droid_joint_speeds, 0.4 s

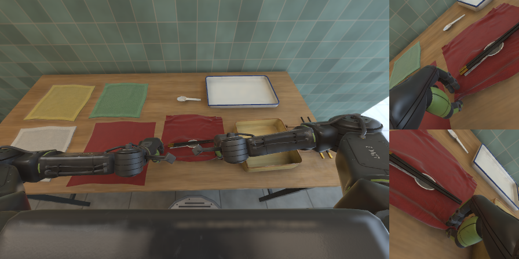R joints 65 38 -102 131 28 -90 97, 332 -102 22, -14 -5 -99, 99 2 -14, 0, tips 16 32 123, 23 45 124, 7 45 124, -10 43 56, -22 42 51. L joints 48 53 -89 140 13 -85 90, 319 146 31, -4 -5 -100, -100 0 4, 23, tips 15 -28 124, 24 -67 126, 6 -66 125, -10 -40 66, -21 -39 60. Torso joints 450. Base. Head 0 57. Camera 92 0 585, 54 0 -84, 0 -100 0

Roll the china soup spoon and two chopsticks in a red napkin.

[0.00, 0.00, 0.00, 0.00, 0.00, 0.00, 0.00, 1.00, 0.000, 0.000, 0.000, 0.000, 0.000, 0.000, 0.000, 0.000, 0.000, 0.000, 0.000, 0.000, 0.000, 0.000, 0.000, -0.05, -0.01, -0.02, -0.07, -0.07, 0.05, 0.02, 0.75, 0.000, 0.000, 0.000, 0.000, 0.000, 0.000, 0.000, 0.000, 0.000, 0.000, 0.000, 0.000, 0.000, 0.000, 0.000, 0.000, 0.000, 0.000, 0.000, 0.00, 0.00]
